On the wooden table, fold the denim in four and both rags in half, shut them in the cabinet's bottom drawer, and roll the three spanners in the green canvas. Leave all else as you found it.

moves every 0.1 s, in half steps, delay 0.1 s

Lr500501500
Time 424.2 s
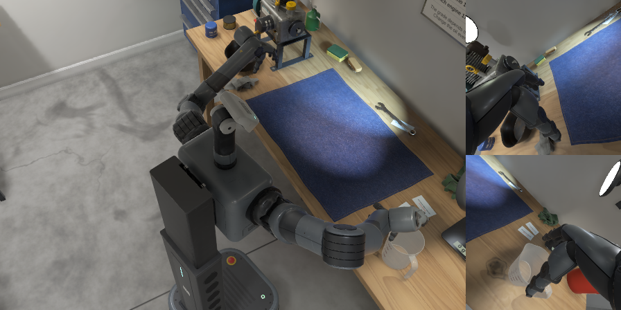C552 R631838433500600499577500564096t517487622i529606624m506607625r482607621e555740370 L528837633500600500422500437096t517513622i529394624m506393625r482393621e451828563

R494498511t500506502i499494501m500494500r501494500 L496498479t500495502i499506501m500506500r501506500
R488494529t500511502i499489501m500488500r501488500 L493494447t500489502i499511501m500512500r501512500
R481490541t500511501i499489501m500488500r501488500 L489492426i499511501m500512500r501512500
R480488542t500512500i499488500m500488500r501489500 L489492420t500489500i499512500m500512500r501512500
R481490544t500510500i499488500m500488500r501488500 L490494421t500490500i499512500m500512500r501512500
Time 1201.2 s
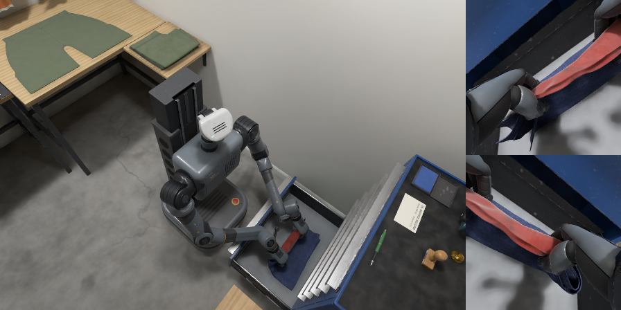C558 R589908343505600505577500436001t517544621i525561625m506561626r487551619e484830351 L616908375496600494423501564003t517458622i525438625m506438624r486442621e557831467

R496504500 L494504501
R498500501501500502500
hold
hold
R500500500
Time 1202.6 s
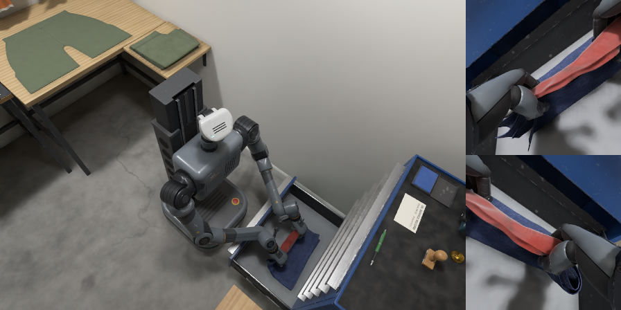C558 R588909343503600507577502436001t517544621i525561625m506561626r487551619e484830351 L615909376494600495423498564003t517458622i525439625m506438624r486442621e557831467

R498500501501500502500t500493502i500498499m500499499r499509502 L500502500501500502500t500506501i500503499m500502500r500497500
R498500501501500502500t500489503i500500499m500500499r499509502 L498502501501502502500t500509502i500501500m500501500r500497499
R498502501501500502500t500488503 L500500500503502501500t500510502r500497499
R498502501502500504500t500491501i500501500m500501499 L500500500503500501500t500507501i500499500
Rt500496500i500502501m500502500r500502500 L498500501502500504500t500506500i500498500m500499500r500498500
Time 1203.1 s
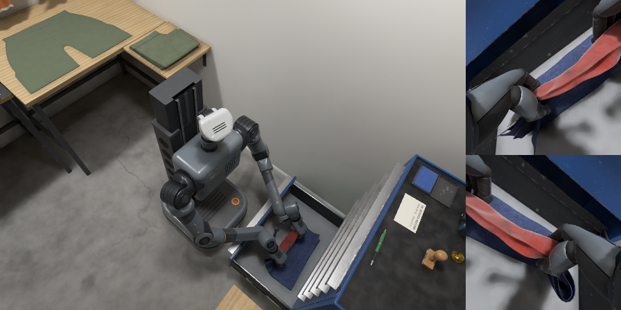C558 R588909343502600508577504436010t517534624i525561624m506561625r486561621e484830351 L615909376493600497423496564011t517466624i525439625m506439625r486439621e558831467

R498500501t500494500i501507501m500507500r499507500 Lt500507500i501492500m500493500r499493500
R496500502501500502500t500492499i501510500m500510500r499509500 L499500503501500502500t500508500i501490500m500490500r499490500
R496502502t500493500i501508500 L496502502r499492500
R498502501503500501500 L495502503501500502500
R497502504504500503500
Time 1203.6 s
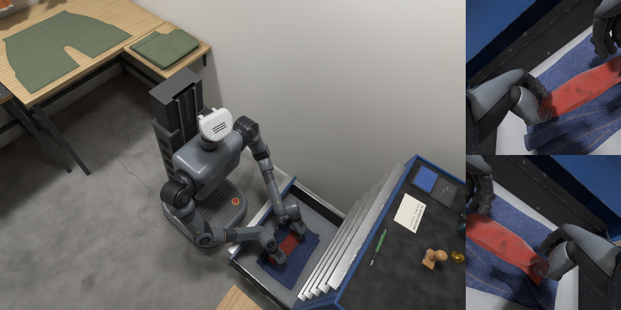C558 R587910343500600509577506436029t517524623i526570625m506570624r485570621e484830351 L615910376491600499423494564030t517477624i526430625m506430625r485430621e558831467

R497500504 L497500504503500501500
R497500504 L496500502504500503500
R496500502501500502500t500499500i500502500m500501500r500502500 L496500502t500501500i500499500m500499500r500498500
R496500502t500493500i501507500m500507500r499507500 L496500502501500502500t500507500i501493500m500493500r499493500
R496500502501500502500t500489500i501511500m500511500r499511500 L497502504t500511500i501489500m500489500r499489500
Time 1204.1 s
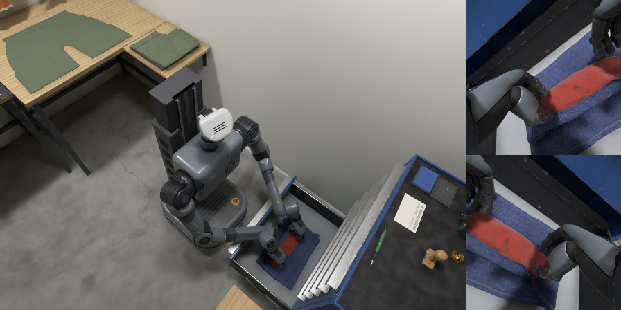C558 R586910344498599511577508437032t517522624i526571625m506571624r485571621e484830351 L613910377489599500424491564033t517478624i526429625m506429625r485429621e559830467

R496502502502500504500m500509500 L496502502501500502500i501491500
R496502502 L496500502
R497500504 L496500502501500502500
R496500502501500502500 L497500504502500504500
R496500502 L497500504
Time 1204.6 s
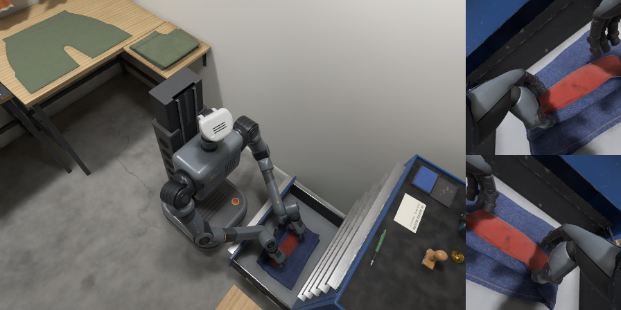C558 R585910345496599512577510437053t517512624i527582625m506582624r484582621e484830351 L612910378488599501424490564054t517488624i527418625m506418625r484418621e559830467

R497500504503500501500t500498500i500502500m500502500r500502500 L496500502503500501500t500502500i500498500m500498500r500498500
R496500505504500503500t500493500i501507500m500508500r499508500 L496502505t500507500i501492500m500493500r499493500
Rt500489500i501511500m500511500r499511500 L496500502502500504500t500511500i501489500m500489500r499489500
R496498502502500504500 L497498504m500491500r499491500
R495498503 L496498502502500504500
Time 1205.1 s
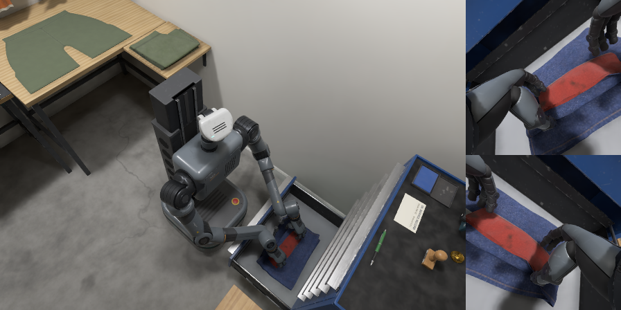C558 R584910346495599514576513437066t517506624i527588625m506588625r484589621e484830351 L611910379485599503424487564066t516494624i527412625m506412625r484412621e559830467

R496500505502500504500 L496500505504500503500
R496500505 L496498502
L496498502
L499500503
hold
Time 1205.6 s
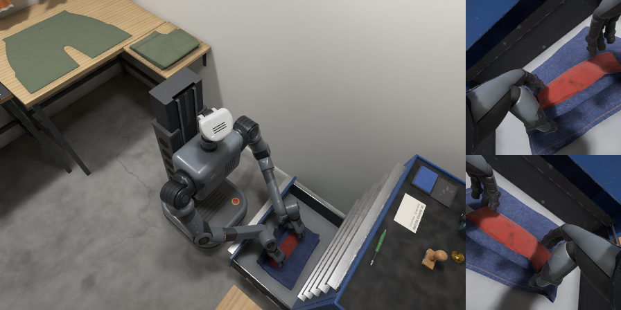C558 R583910347492599515576516437076t517500624i528593625m506593624r483593621e483830351 L610910379484599505424484563076t516500624i528407625m506407625r483407621e559830468

hold
R498500501503500501500 L498500501501500502500
R496500502504500503500t500497500i500503500m500504500r500504500 L496498502502500504500t500503500i500496500m500496500r500496500
R495498503504500503500t500491499i501509500m500510500r499509500 L495498503504500503500t500509499i501491500m500491500r499492500
R496496505502498504500t500490499i501507500m500511500r499509500 L496498505504500503500t501510499i501493501m500490500r499492500
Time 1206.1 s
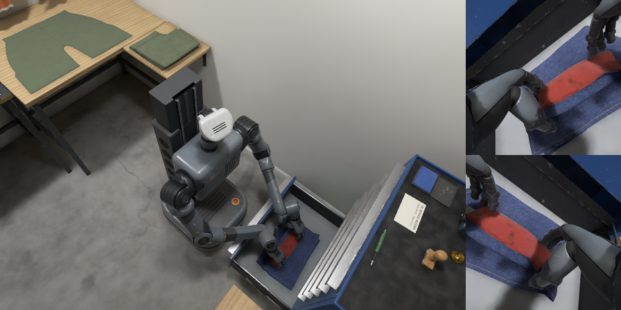C558 R583910347491598516576517437077t517500624i528594625m506594624r483594621e483830351 L610910380482598505424483563077t516500624i528407625m506406625r483406621e560830468

R494498505502498504500i500505500r499507500 L494498505502500504500r499493500
R494498505504500503500i500503500m500503500 L494498505503500505500i500497500
R494498505505500504500 L494498505
R496498505503500505500 L495496503504500503500
R496498505502500504500 L494498505505500504500
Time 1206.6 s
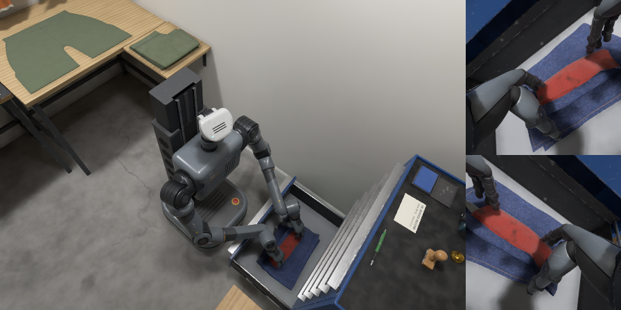C558 R581909348488597519576521438096t516490623i529603625m506604625r482604621e483830351 L608909381479598508425479563096t517510623i529398625m506396625r482397621e560830469

R494498505502500504500t500499500i500502499m500501500r500502500 L495496503503500505500i500499500m500499500r500499500
R490496507505500504500t501497499i500504499m500503500r500503500 L492496506503500505500t500503499i500497499m500496500r500497500
R489494508505500506500 L489494508505500504500r500497500
R487494509505500506500 L488494511505500504500t500502499
R488492511505500506500 L488494511505500506500
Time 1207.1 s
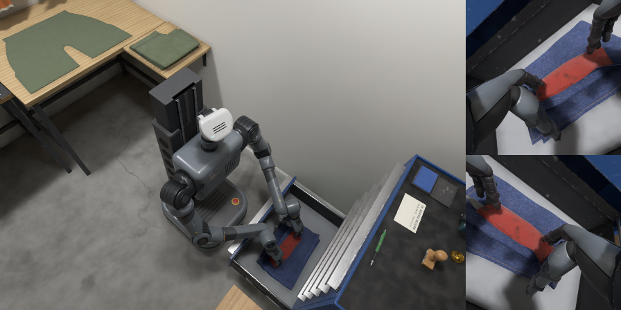C558 R579908351483596523575527439096t517487622i529604624m506607625r482607621e482830351 L606908383475596512426473562096t517513622i529397624m506393625r482394621e560829470

R487492509505500506500e496498488 L489492510505500506500
R489490508503500505500e497494481 L489490508505500506500
R490484507503500505500e497494477 L489484508505500504500
R491474509505500504500e495496482 L490474507503500505500
R492470506505500504500e493498488 L492470506
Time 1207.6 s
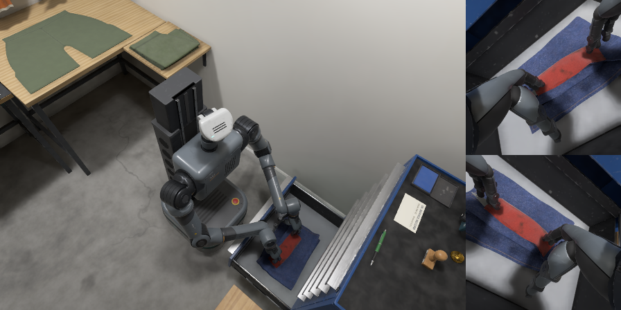C558 R576906353479594526573533440096t517486622i529604624m506607625r482607621e481830348 L603906386471594516428467561096t517513622i529397625m506393625r482393621e560829471

R492468506e495496482 L494468505504500503500
R496460502e494494480 L497460504
R502452499 L502452499
R505448497 L503448496
R504448498 L503448496498500501500
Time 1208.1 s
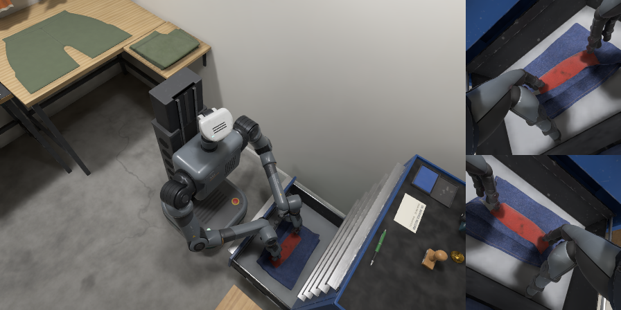C558 R574896354477593528572535440096t517486622i529605624m506607625r482607621e479829344 L602895387469593518428465560096t517513622i529397625m506393625r482393621e562827474

R503448496 L504448495
R503448496 L504450498499500498500
R504450498499498498500 L504450498
R504454498 L504452498
R502470499 L503468496
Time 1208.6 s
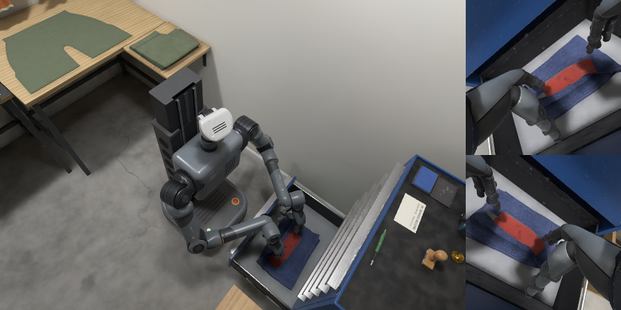C558 R575881353478594527573534441096t517486622i529605624m506607625r482607621e478828342 L603881386469594517428466560096t517513622i529397624m506393625r482393621e563826476

hold
hold
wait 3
L500502500
hold
hold
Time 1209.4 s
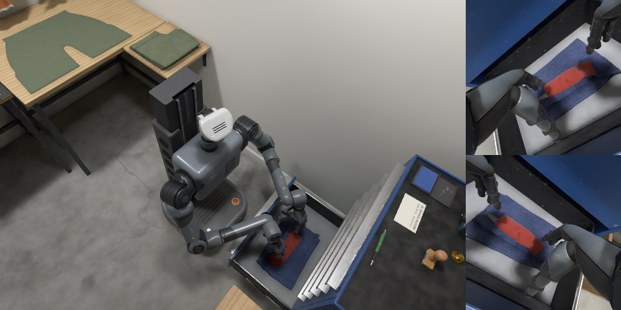C558 R576878353478594527573534441096t517486622i529605624m506607625r482607621e479827341 L603878386469594517428466560096t517513622i529397624m506393625r482393621e564825476

hold
R504508500t500509502i499495501m500494500r500495500 L504508498t500491502i500504500m500506500r501506500
R510516502501502502500t500515502i499489501m500489500r501489500 L508516498499498503500t500486502i499510500m500511500r501511500
R513518502t499515502i499489500m500488500r501489500 L511518499t500486502i499510500m500512500r501512500
R513518502503500501500i499492499m500488500r501489500 L513518500i499508499m500512500r501512500
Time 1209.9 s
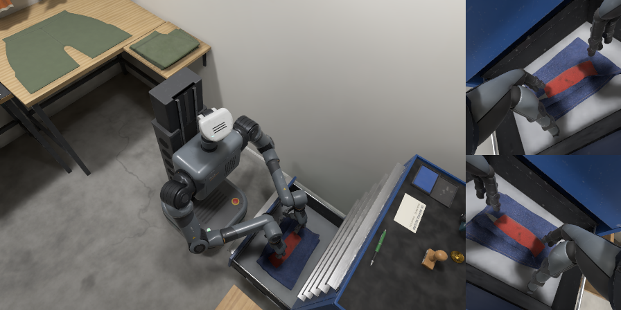C558 R577880353478593528572535440086t517495623i528596626m506599625r483599621e480827342 L604880386468593516428465560085t517504623i528405626m506400625r483401621e564825475

R513518502i499493499m500488500r501489500e512494493 L512518498501500502500i499507499m500512500r501512500
R513518502503502501500t500501499i500496500m500495500r501490500e514490488 L511518499t500501499i500504500m500506500r500505500
R512518501t500501498i500495500m500495500r500496500e514490488 L511518499501500502500t499513497i500504500m500505500r500505500
R513516502t500500499i500500499m500499500r500497500e514490493 L511518499499500503500t499502500i500503500
R512518501502500499500t500506501i500494500m500495500 L511518499499498503500t500486501i499509500m500505500
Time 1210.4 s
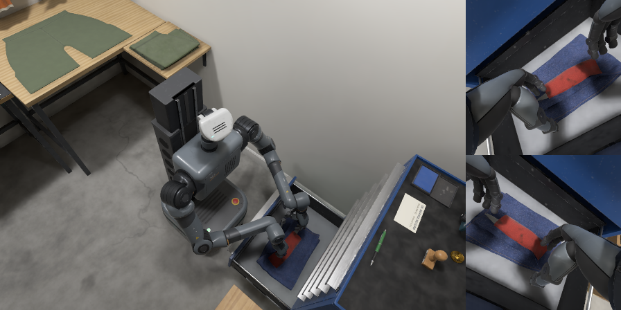C558 R580885354477593530572537441067t517504624i527587625m506587625r484586621e484826340 L607885385466593517429463559074t517503624i527413625m506413625r484413621e566826473

R511518503503502501500t500500499i500498500m500498500 L511516499t500494500i500502500m500502500
R511518503503502501500t500503500 L511516499501500502500t500493499
R513516502i500501500 L511518499501500502500t500500499i500501500m500502500
R513518502503500501500t500506500i500497500m500498500 L511518499t501483500i499510499m500506499
R510518502t501516499i499489499m500494499r501493500 L511518499499498503500t500499500i500501500m500502500r500503500
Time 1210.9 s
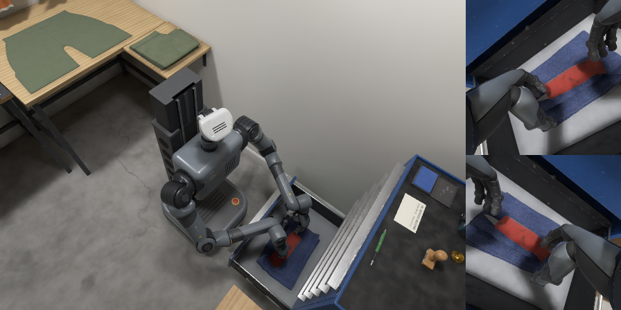C558 R584890355477592532571538441061t517507624i527584625m506585625r484585621e488824342 L610890385464592517429461559060t517493624i527417625m506416625r484415621e567826470

R506520499t500503500i500495500m500495500r500495500 L508520498t500496500i500504500m500505500r501508500
R504520500t500504500i500495500m500495500r500495500 L504522498501500502500t500498499i500502500m500505500r500505500
R504522498501500502500t499502500i500498500m500496500r500495500 L502522499t500498499m500505500r500505500
R504522498t500504500m500499500 L503520496t500496500m500503500r500504500
R503522496503502501500t501518497i499490499m500496499 L503522496501500502500t500497500i500502500
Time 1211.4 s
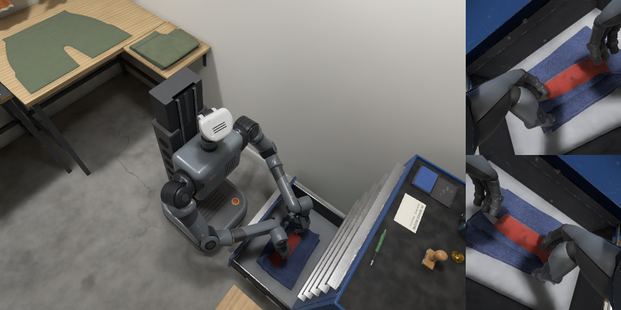C558 R585896355475591533570540441044t517516624i526576624m506578624r485578621e491824344 L612896384463591517429460558045t517485624i526424625m506424624r485421621e567826468

R504520498t501500500i500500501m500500501 L504522498t500490499i500505499m500503499
R503520496501500502500t501510498i500494499m500495499 L504520498t500499500i500501500m500501500
R504520498t499493501i500504500m500499500 L502520499503500501500t500496500i500502500m500502500
R502522499i500503500m500499500 L502522499t500503501i500497501m500499501
R502520499t499493501 L503520496t500501500m500499500
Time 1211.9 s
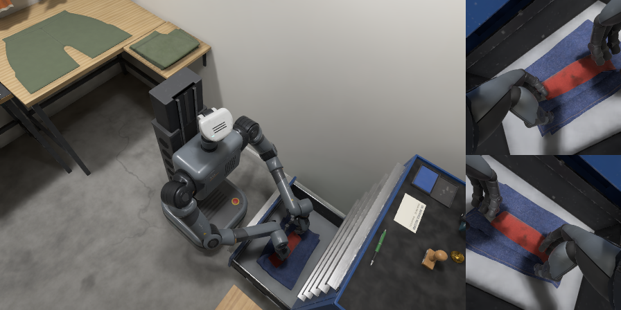C558 R586901354474590534570542442032t517524623i526572624m506574624r485576621e494823346 L612902384461590519430458558037t517480624i526427624m506426624r485424621e568826464

R501512497501500502500 L502512499i500498500
L500504500
hold
hold
R500502500 L500502500
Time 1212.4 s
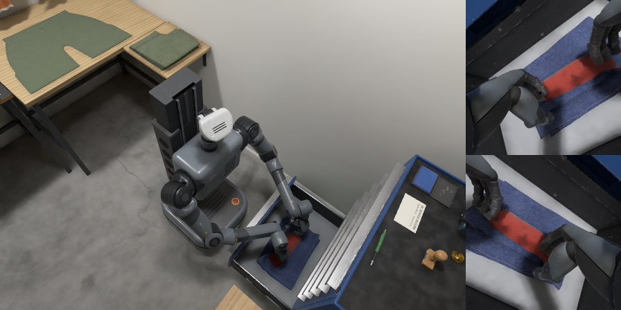C558 R586904354474590535569543442040t517519624i526575625m506575625r485576621e495823347 L612904384461590519430458558040t517481624i526425625m506425624r485424621e568827463

R501508502 L500506500
R501510502 L499510498
R501510502501500497500 L497512499501500502500
R498512501 L497512499
R498512501 L497510499
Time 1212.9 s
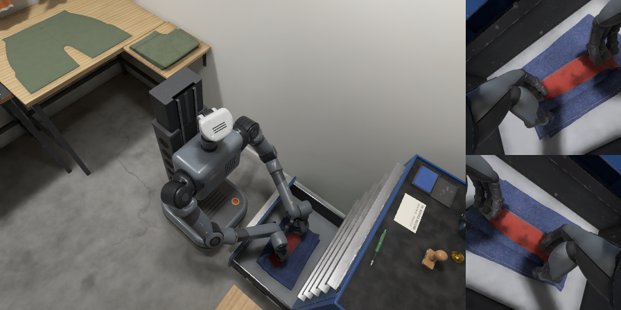C558 R586906354475590535570542442040t517519624i526575625m506575625r485576621e496823348 L612906383461590519430457558040t517481624i526425625m506425624r485424621e567827461

R501510502 L497510499
R501510502 L497512499
R498512501 L499512498
R498512501 L499510498
R501512502 L497510499
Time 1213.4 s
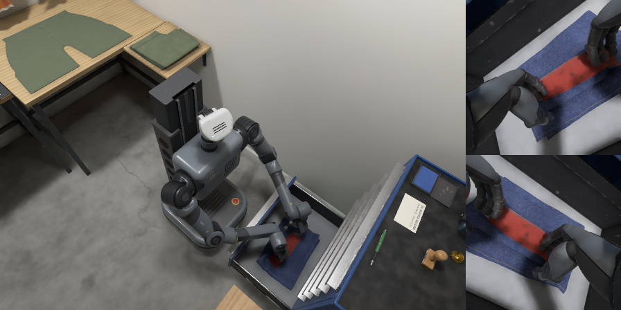C558 R586909354475590535570542442040t517519624i526575625m506575625r485576621e496823349 L612909383461590519430457558040t517481624i526425625m506425624r485424621e567827460

R501510502 L497510499
R501508502 L500510500
R499508498 L500508500
R500506500 L499506498
R498506501 L499504498
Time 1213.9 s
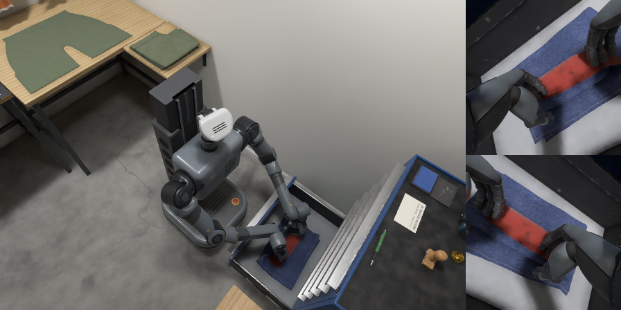C558 R586912354475590535570542442040t517519624i526575625m506575625r485576621e498822350 L611912383461590519430457557040t517481624i526425625m506425624r485424621e567827459

R500506500 L500504500
R500506500 L498506501
R500504500 L498506501
R498504501 L500506500
R500506500 L500506500
